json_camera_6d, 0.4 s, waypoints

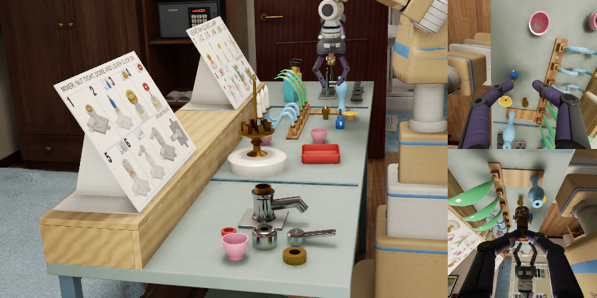R 395 -372 2268, -10 95 -28, 97 3 -25, 1, tips 0 -8 145, 0 9 146. L 354 -221 2036, 6 96 29, -100 3 8, 32, tips 0 26 145, 0 -23 145. Base. Camera 589, -5 -95 -30
{"right": {"position": [0.395, -0.372, 2.268], "rotation": [0.234, 0.300, 0.925, 0.967, 0.028, -0.253], "gripper": 0.001, "thumb": [0.000, -0.008, 0.145], "index": [0.000, 0.009, 0.146]}, "left": {"position": [0.354, -0.221, 2.036], "rotation": [-0.069, 0.294, -0.953, -0.996, 0.032, 0.083], "gripper": 0.032, "thumb": [0.000, 0.026, 0.145], "index": [0.000, -0.023, 0.145]}, "base": [0.000, 0.000, 0.000]}

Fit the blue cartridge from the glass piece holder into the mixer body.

{"right": {"position": [0.395, -0.372, 2.268], "rotation": [0.233, 0.302, 0.925, 0.967, 0.028, -0.253], "gripper": 0.000, "thumb": [0.000, 0.021, 0.126], "index": [0.000, -0.036, 0.109]}, "left": {"position": [0.391, -0.175, 2.081], "rotation": [-0.043, 0.304, -0.952, -0.998, 0.036, 0.057], "gripper": 0.024, "thumb": [0.000, 0.024, 0.146], "index": [0.000, -0.023, 0.147]}, "base": [0.000, 0.000, 0.000]}
